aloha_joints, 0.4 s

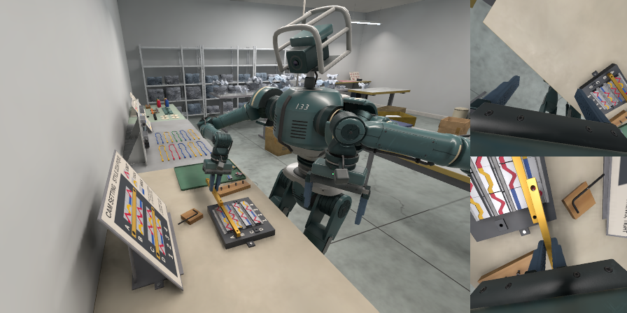R joints 62 41 -78 124 -123 95 -1, 384 -134 83, 20 -3 -98, 96 -18 20, 13. L joints 136 90 -122 133 -80 100 -113, 297 349 232, 0 0 -100, 39 -92 0, 110. Torso joints 422. Base. Camera 752 634 574, -49 -79 -38, -85 53 0
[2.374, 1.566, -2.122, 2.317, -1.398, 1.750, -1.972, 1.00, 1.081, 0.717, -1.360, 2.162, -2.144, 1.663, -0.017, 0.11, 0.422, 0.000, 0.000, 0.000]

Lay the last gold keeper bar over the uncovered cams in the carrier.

[2.376, 1.567, -2.121, 2.316, -1.397, 1.751, -1.973, 1.00, 1.138, 0.381, -1.495, 2.128, -2.212, 1.773, 0.272, 0.06, 0.421, 0.000, 0.000, 0.000]
